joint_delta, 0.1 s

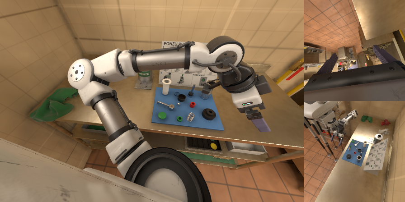R joints -59 105 57 135 -132 -52 11, 500 -235 1158, -2 -76 -65, 100 -5 2, 110. Torso joints 624. Base. Head 16 50. Camera 244 21 1411, 62 18 -76, 28 -96 0

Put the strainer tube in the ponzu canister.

R510495511480543481568464 B500500500 E500500
